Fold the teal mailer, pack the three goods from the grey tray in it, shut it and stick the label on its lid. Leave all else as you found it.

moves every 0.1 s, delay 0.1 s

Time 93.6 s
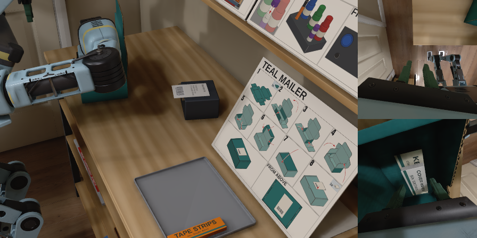C535 R428690599494594534402500480064e450635506 L358669655500600500520500402030e293640688

R502470469497507498500
R505484453497509498500
R509491447497510498500
R512495446496511498500e496494451
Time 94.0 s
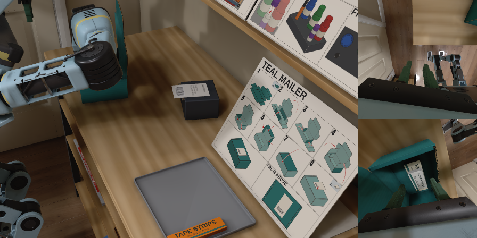C535 R429681584499595531401503490064e450629496 L358669655500600500520500402030e293640688

R515496446496511498500e493497450
R518497447496510498500e491502450
R521498447496510499500e488505450
R523498448496510500500e485506451
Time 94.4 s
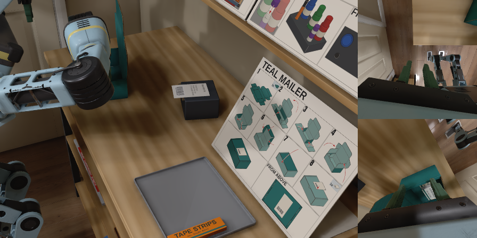C535 R436679561507596526400505506064e447628474 L358669655500600500520500402030e293640688

R524498449497510501500e482509453
R525499449497510501500e480511456
R526499450497510501500
R527500451496510501500
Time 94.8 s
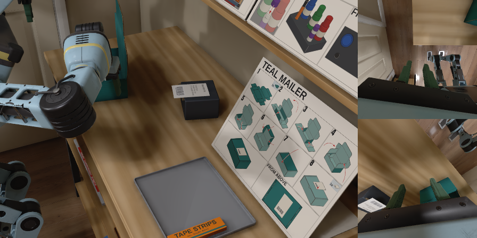C535 R447678535509597520403504523064e436634449 L358669655500600500520500402030e293640688

R528501452496510502500
R529501453497510502500
R530501453497510502500
R530501453496510503500
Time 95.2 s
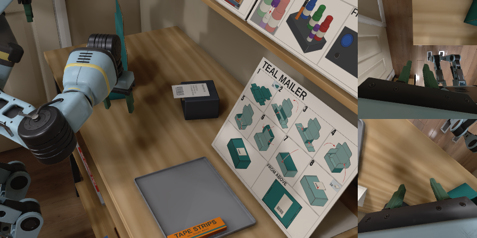C535 R460679514508599515407503537064e428640437 L358669655500600500520500402030e293640688

R530501453496510503500
R531501454497510502500e488505489
R531502454497510502500e491502492
R531502455497510503500
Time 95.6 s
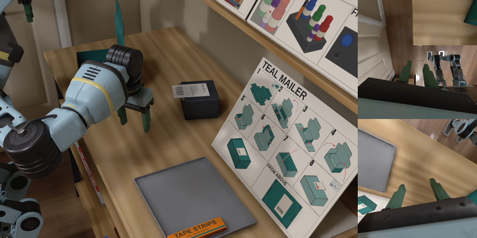C535 R471679496506599510413500549064e423643432 L358669655500600500520500402030e293640688

R531503455497510503500
R532504455497510502500
R532504455497511502500
R531504455497511502500
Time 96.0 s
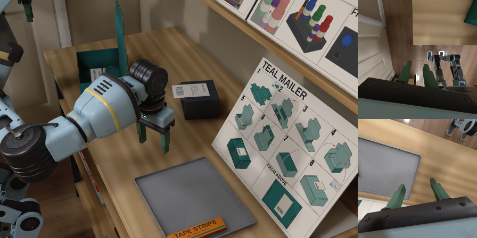C535 R486681473502600505423498563064e422644431 L358669655500600500520500402030e293640688

R531505455497511501500
R531505455498511500500
R530506454498512500500e509494510
R528507453498513500500
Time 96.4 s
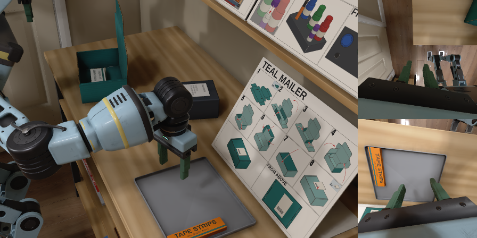C535 R497683455500600503433498574064e424644433 L358669655500600500520500402030e293640688

R527507453498514500500
R523509454498514500500
R517510457498514499500
R512510462499513499500
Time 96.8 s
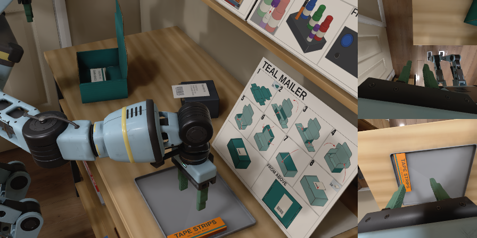C535 R507687432499600501452499588064e432642441 L358669655500600500520500402030e293640688

R508506477499508499500
hold
hold
hold
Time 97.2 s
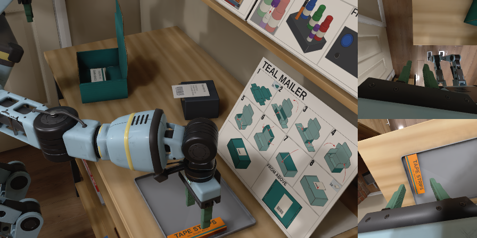C535 R509689426500600500459500591064e435642444 L358669655500600500520500402030e293640688

hold
hold
R500520499500500500483
R499537498
R499531498
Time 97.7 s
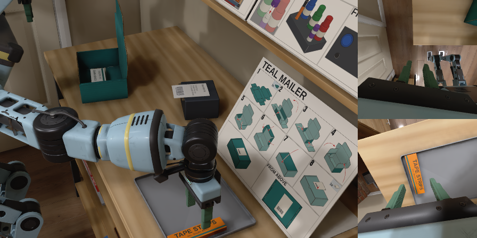C535 R509692426500600500458500591063e434643444 L358669655500600500520500402030e293640688

R500514500
R500504501
hold
hold
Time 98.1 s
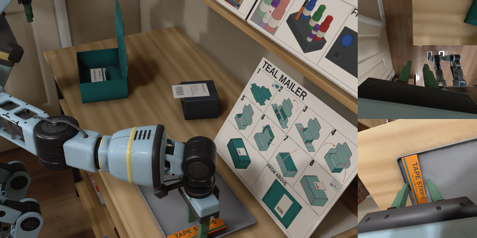C535 R508701426500600500459500591047e433647442 L358669655500600500520500402030e293640688

hold
R500502500
R500503500
R500504500
R500504500
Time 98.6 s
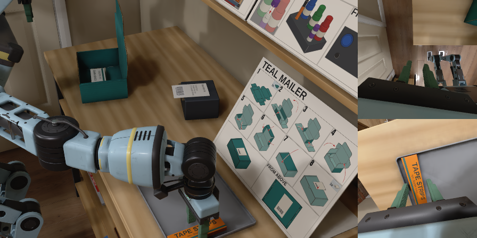C535 R508701426500600500459500591047e433647442 L358669655500600500520500402030e293640688

R500504500
R500504500
R500504500
R500500500
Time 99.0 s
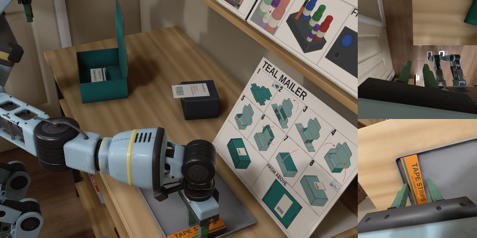C535 R508703426500600500459500591047e433648442 L358669655500600500520500402030e293640688

hold
hold
hold
hold
hold
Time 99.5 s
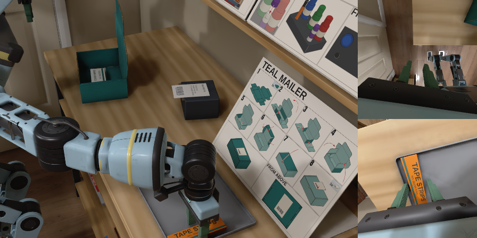C535 R508703426500600500459500591047e433648442 L358669655500600500520500402030e293640688

R500500500500500500481
R501500501
R501500501501501500500
hold
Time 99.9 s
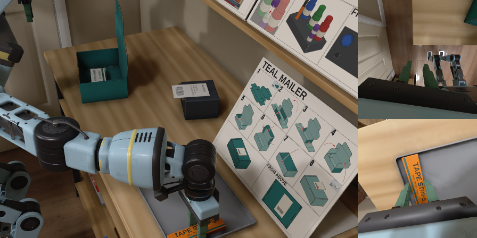C535 R509703426500600500459500591034e434648442 L358669655500600500520500402030e293640688

hold
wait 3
R495479503501498500500
R490460508502497499500
R482465515503496498500
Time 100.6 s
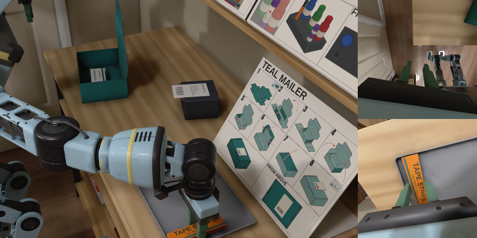C535 R508699427500600501458499591034e433646441 L358669655500600500520500402030e293640688

R475480521504494497500
R471487524505492497500
R467487531507490496500
R463487538508489496500
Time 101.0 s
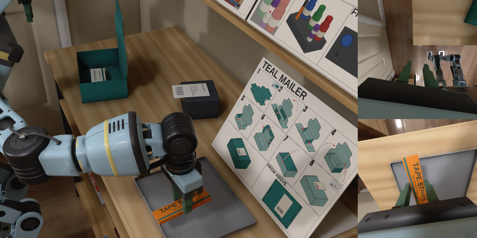C535 R497687437505600507449496586034e417648427 L358669655500600500520500402030e293640688

R462488541508488496500
R463489543508486497500
R464490544509486498500
R465491546509485499500
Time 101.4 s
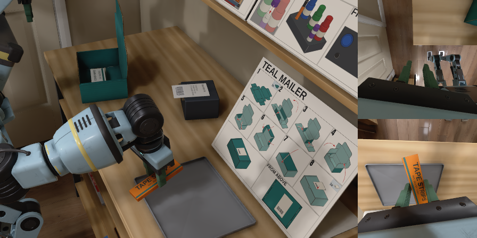C535 R483683453510598518435493576034e408651421 L358669655500600500520500402030e293640688

R466492547508485499500e492506496 Le500499500
R467493548508484500500e497505499
R469493550508483500500e502501501
R470494550508483501500e506498503
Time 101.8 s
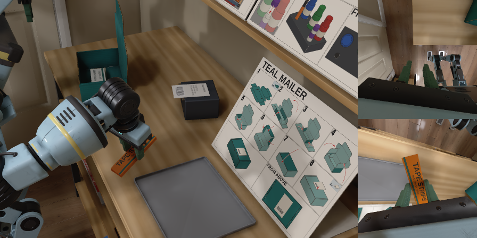C535 R468679473507595531419487558034e404653419 L358669655500600500520500402030e293640688

R471494551507483501500
R472494552507484501500
R473495552506484501500
R474496552506484501500
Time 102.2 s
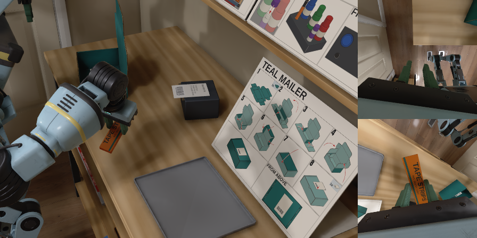C535 R455676498496591541407482532034e410650422 L358669655500600500520500402030e293640688

R476496553505484501500
R477496553504485501500
R478496553503487500500e530481526
R479497553502488499500
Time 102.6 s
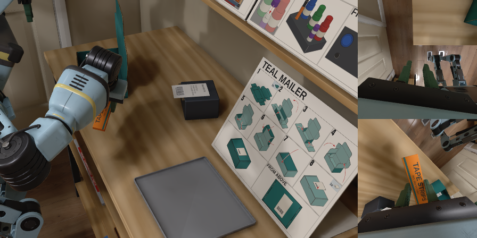C535 R445674521486588544402480509034e422644431 L358669655500600500520500402030e293640688

R480498553500489498500
R481499553499489497500
R483500552497491496500e532477549
R484500552496493496500e529476556
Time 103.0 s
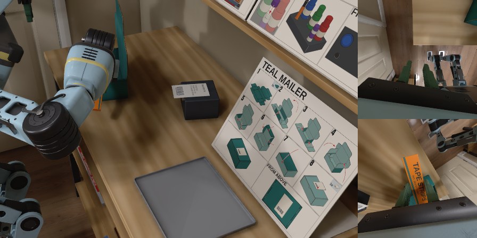C535 R436673544482590540402484492034e437634450 L358669655500600500520500402030e293640688

R485501553494494495500e525474562
R487502553493494494500
R489503552492495494500
R491505551490496493500
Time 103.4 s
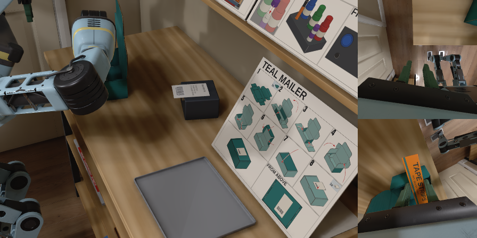C535 R431674567486595529402490484034e446624479 L358669655500600500520500402030e293640688

R493506551488497493500e499481577
R495507552487498492500e491483578
R497509551486498492500e484489578
R498510545487499493500
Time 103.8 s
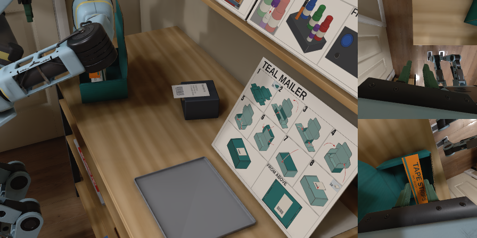C535 R428676586493599513402496481034e445618504 L358669655500600500520500402030e293640688

R500506527492500496500
R501502508
hold
hold
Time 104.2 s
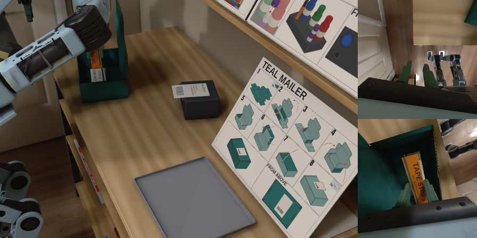C535 R428679599500600500402500481034e440618524 L358669655500600500520500402030e293640688

hold
R500502501
R500512500500499500500
R500523500
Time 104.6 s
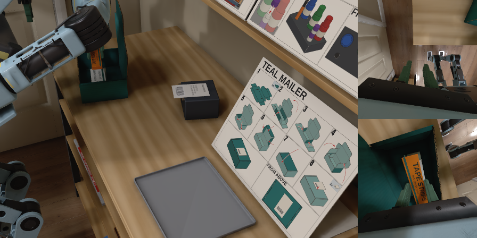C535 R428679599500600500402499481034e440618524 L358669655500600500520500402030e293640688

R500529500500499500500
R500528500
R500521500
R500513500
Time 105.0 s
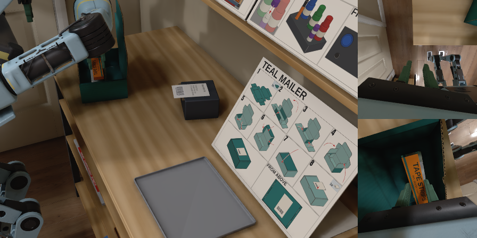C535 R428690599500600500402499479034e442623525 L358669655500600500520500402030e293640688

R500506500
hold
hold
R500501500500500500515
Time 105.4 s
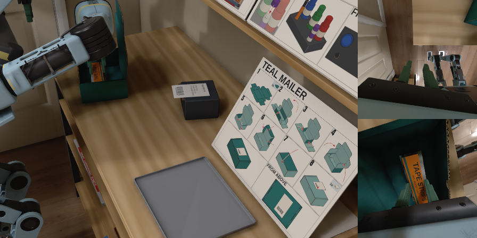C535 R428694599500600500402500479034e443625525 L358669655500600500520500402030e293640688

hold
hold
hold
R499489500
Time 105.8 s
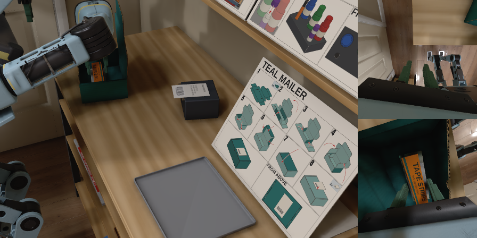C535 R428694599500600500402500479049e443625525 L358669655500600500520500402030e293640688

R497470499
R488462497e492476496
R473468494
R472481493
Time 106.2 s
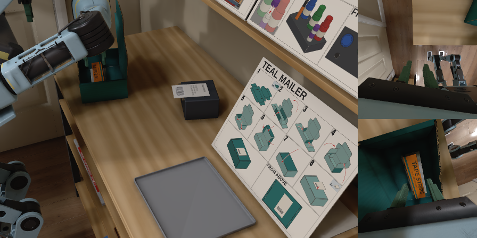C535 R426684598500600500402500479049e441619524 L358669655500600500520500402030e293640688

R485492496
hold
hold
hold
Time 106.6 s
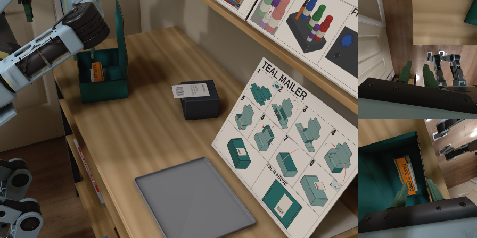C535 R418678597500600500402500479049e439615524 L358669655500600500520500402030e293640688

B499502499
B495506494
B489512488
B482519481
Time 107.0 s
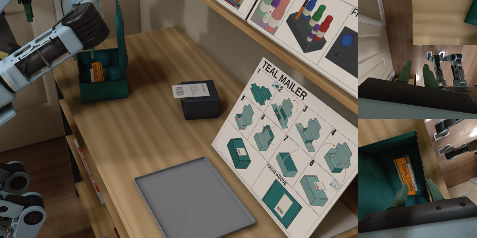C535 R418679596499600500402499481049e436615523 L358669656500600500519500402030e292640690

B477525476
B474530472
B472533469
B471534467
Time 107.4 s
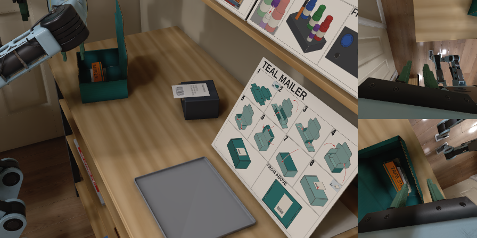C535 R408678595499600500401500487049e423615521 L352668658500600500513500401030e290640696

B470534467
B471534468
B473532470
B476528473
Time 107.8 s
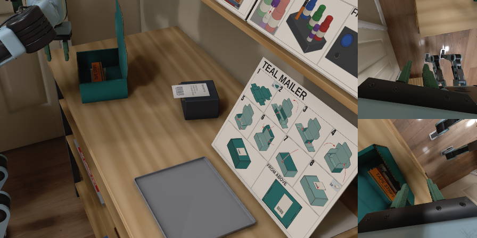C535 R395678594500600500400500497049e402615519 L345668662500600500503500400030e287640706

B480523478
B484518483
B490511489
B496505495
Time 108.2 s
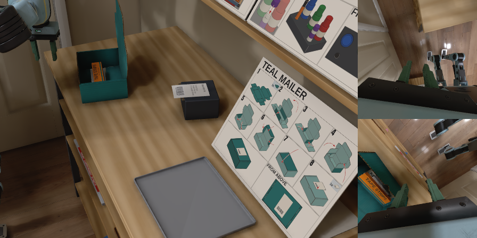C535 R385678595500600500400500504049e388615519 L341669666500600500496500400030e286640714

R502501499
hold
hold
hold
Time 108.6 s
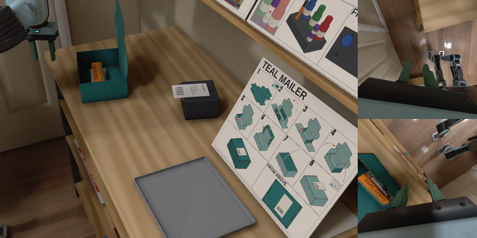C535 R385679595500600500400500505049e386615519 L341669667500600500495500400030e286640715

hold
hold
R516496490499501493500 L519495498499489497520
R532492481499501486500 L538491496497477495500
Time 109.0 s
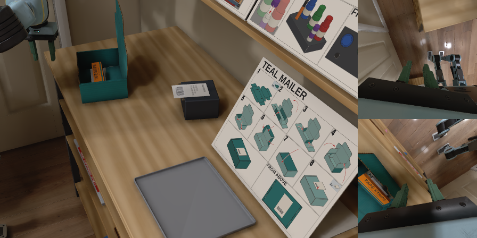C535 R385678594501600500400501505049e386614518 L341668667501600500497500400030e288639715

R538488476500501485500 L546489496496473494500
R536487476500500487500e499495477 L548489498495473494500
R533484477500499489500e502503475 L549490498494473495500
R531484477501499493500 L551491497493473496500
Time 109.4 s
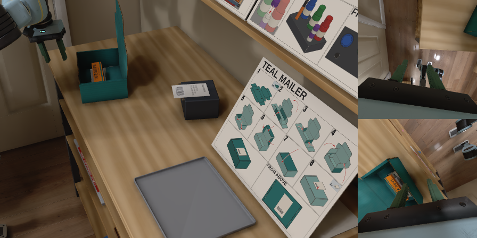C535 R399674585520598499402520506049e385612510 L359664665509600496531493405050e297635713

R530484477503499496500 L553491496492473498500
R530484476504499499500 L553492495491474499500
R529484477504499501500 L553493494491474500500
R529485478505498503500 L552494493490474501500
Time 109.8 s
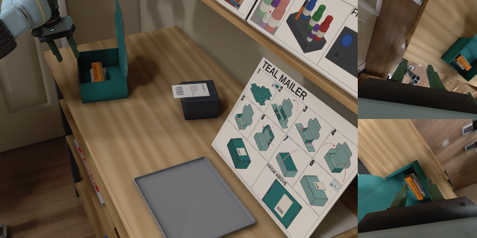C535 R412667575526596503404526505049e385613498 L382661663514598489566482427050e311631709

R529485479507498505500 L550495491489474502500
R529486479508498507500 L548496490488475502500
R529487480509498508500 L546496489487475503500
R531488481509498508500 L544497489487475505500
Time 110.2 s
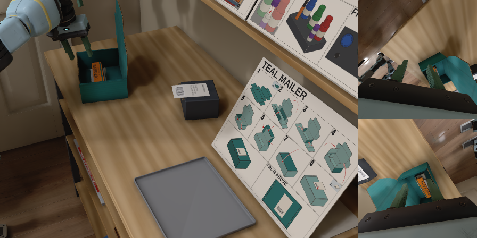C535 R425660565519597513402519504049e385618488 L403659659517596480589476461050e327629701

R532490483510497508500 L541498488487476506500
R533492485512497508500e504510500 L539499487486477506500e527498477
R535494489513497507500 L536499486485477507500
R537496493514496505500 L534499486485478507500
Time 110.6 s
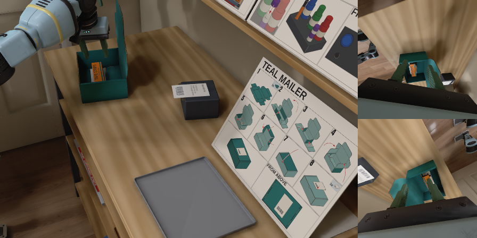C535 R439656557506595530400506502049e386623486 L421658654517593467598481500050e340628691

R538502501514495504500 L531500486486478508500
R536506506514496502500 L527501487487480508500
R521506506509498501500 L517501492491488505500
R507502502
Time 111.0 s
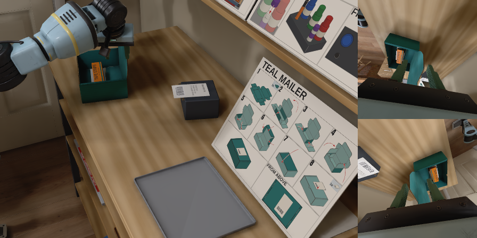C535 R455656556498587549400500496049e391629495 L435658648519587454594498534050e350630680

hold
hold
R497515510 L503515494
R495529518500501500500 L506530488
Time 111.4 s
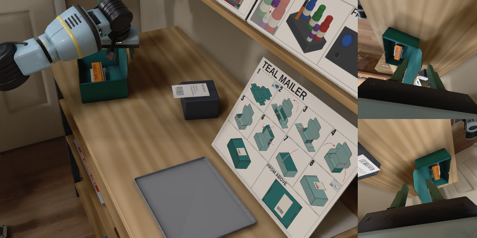C535 R456656557497586551400500496049e391630497 L436658647519586452593500538050e351630679

R496529517 L505529488
R497518511 L503517492
R498508506 L501507496
L500503498
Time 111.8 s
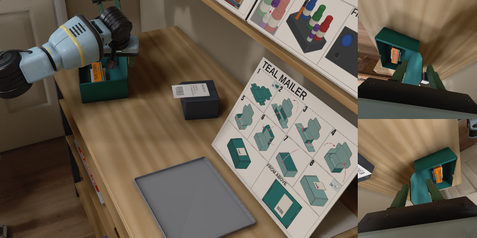C535 R455667564498586551400500496049e392636496 L438669642519586452593500537050e352635679

hold
hold
R500500500500500500460 L500500500500500500460
R500500500500500500460 L500500500500500500460
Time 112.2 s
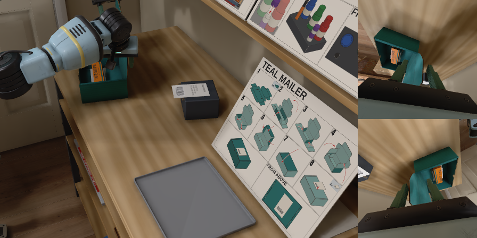C535 R455668564498586551400500497049e392636496 L438669642520586452593500537050e352635679

R500500500500500500460 L500500500500500500460
L500500500500500500469
hold
hold
